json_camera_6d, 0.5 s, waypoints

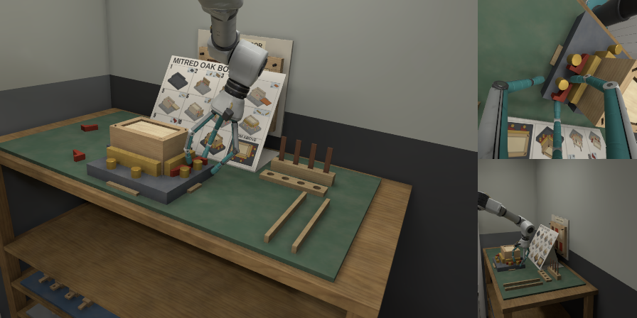R -96 8 985, -42 83 36, -78 -53 32, 63, tips 0 -38 199, 33 19 199, -33 19 199. Base. Camera 456, 8 -92 -39
{"arm": {"position": [-0.096, 0.008, 0.985], "rotation": [-0.462, 0.147, -0.875, -0.781, -0.534, 0.323], "gripper": 0.063, "thumb": [0.000, -0.038, 0.199], "index": [0.033, 0.019, 0.199], "middle": [-0.033, 0.019, 0.199]}, "base": [0.000, 0.000, 0.000]}

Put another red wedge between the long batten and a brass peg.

{"arm": {"position": [-0.104, 0.007, 0.976], "rotation": [-0.443, 0.039, -0.896, -0.767, -0.535, 0.355], "gripper": 0.063, "thumb": [0.000, -0.038, 0.199], "index": [0.034, 0.018, 0.199], "middle": [-0.033, 0.019, 0.199]}, "base": [0.000, 0.000, 0.000]}
